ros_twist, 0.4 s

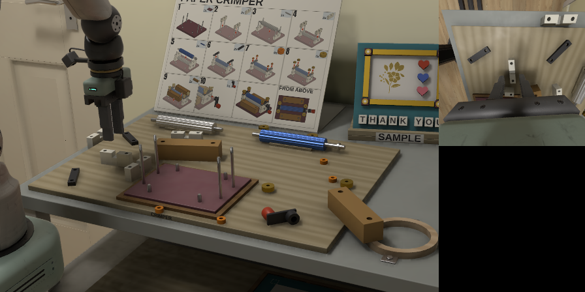R 446 33 86, -1 0 -100, 99 11 -1, 32. Camera -659 -831 611, 81 45 -38, 47 -88 -5

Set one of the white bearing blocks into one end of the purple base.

twist: {linear: {x: 0.001, y: 0.006, z: -0.008}, angular: {x: 0.01, y: 0.00, z: -0.02}}
gripper: {position: 0.032}
